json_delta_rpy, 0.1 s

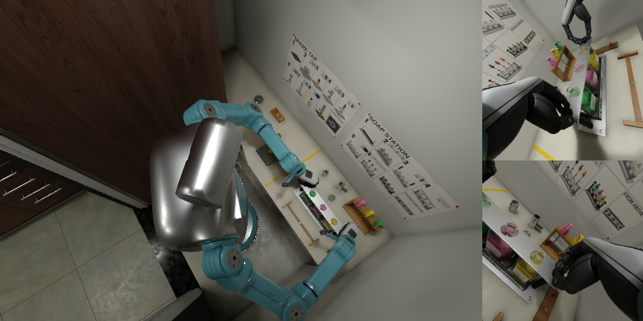R 542 -225 986, 2 1 -100, 89 45 3, 16, tips 14 32 124, 24 63 125, 7 63 124. L 441 20 986, 3 -1 -100, -91 41 -3, 16, tips 16 -31 124, 24 -63 125, 6 -63 125. Base. Camera 102 -235 2169, 4 34 -94, 98 -18 -2

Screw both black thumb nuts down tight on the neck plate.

{"right": {"position": {"x": -0.1, "y": 0.0, "z": 0.6}, "rotation": {"roll": -0.1, "pitch": 0.1, "yaw": -9.4}, "grip": 0.01, "thumb": {"thumb_x": 0.0, "thumb_y": -1.7, "thumb_z": 0.7}, "index": {"index_x": 0.4, "index_y": 1.4, "index_z": 0.0}}, "left": {"position": {"x": -0.7, "y": -0.1, "z": -0.5}, "rotation": {"roll": 0.1, "pitch": 0.0, "yaw": -9.4}, "grip": 0.02, "middle": {"middle_x": 0.0, "middle_y": -1.0, "middle_z": 0.9}}}
